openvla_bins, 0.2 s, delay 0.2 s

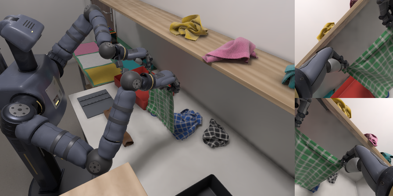R 98 -38 807, 47 51 72, 68 -73 8, 0, tips 18 47 122, 18 58 126, 4 49 123, -13 48 121, -27 50 109. L 7 -155 951, 47 51 72, -82 55 14, 0, tips 13 -43 125, 24 -46 124, 6 -50 126, -10 -43 56, -22 -42 51. Base. Camera 1588, 1 -78 -62

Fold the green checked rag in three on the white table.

128 128 128 128 128 128 0 128 128 128 128 128 128 128 128 128 128 128 128 128 128 128 128 128 128 128 128 128 0 128 128 128 128 128 128 128 128 128 128 128 128 128 128 128 128 128 128
